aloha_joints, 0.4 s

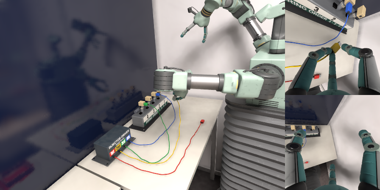R joints 145 18 -95 97 -135 137 -46, 471 -114 564, 65 -35 -68, -45 -89 3, 142, tips 0 -82 147, 71 41 147, -71 41 147. L joints 99 34 -108 124 -149 64 54, 523 40 172, 54 -39 -75, 62 -42 66, 22, tips 0 35 147, 9 -6 148, -9 -6 148. Torso joints 407. Base. Camera -29 975 630, 63 -69 -36, -76 -64 -11
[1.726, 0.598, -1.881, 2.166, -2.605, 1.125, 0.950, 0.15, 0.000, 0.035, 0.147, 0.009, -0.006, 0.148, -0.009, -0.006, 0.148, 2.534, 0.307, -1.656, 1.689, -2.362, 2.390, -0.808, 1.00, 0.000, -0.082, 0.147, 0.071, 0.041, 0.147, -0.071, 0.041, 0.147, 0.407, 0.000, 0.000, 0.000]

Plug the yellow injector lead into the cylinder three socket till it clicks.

[1.754, 0.505, -1.891, 2.087, -2.699, 1.397, 1.164, 0.05, 0.000, 0.036, 0.147, 0.002, -0.006, 0.145, -0.001, -0.004, 0.145, 2.533, 0.308, -1.656, 1.693, -2.363, 2.390, -0.805, 1.00, 0.000, -0.082, 0.147, 0.071, 0.041, 0.147, -0.071, 0.041, 0.147, 0.408, 0.000, 0.000, 0.000]
